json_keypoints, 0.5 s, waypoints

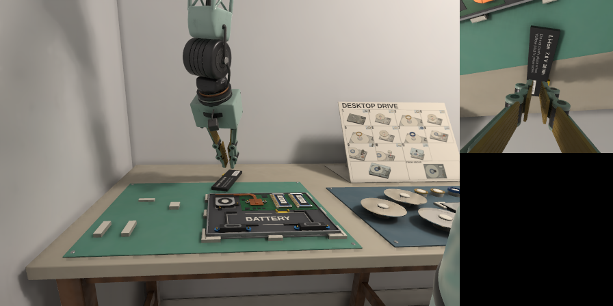R 251 -684 73, -18 -47 -86, 94 -35 -1, 16. Base. Camera 299 57 288, -7 -97 -25, -100 7 1
{"arm": {"points": [273.3, -627.4, 176.5, 234.7, -677.5, 73.0, 268.0, -690.0, 72.7]}, "base": [0.0, 0.0, 0.000]}

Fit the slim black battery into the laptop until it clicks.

{"arm": {"points": [272.7, -627.5, 165.6, 234.8, -678.7, 62.4, 268.1, -691.0, 62.4]}, "base": [-0.1, 0.0, 0.000]}
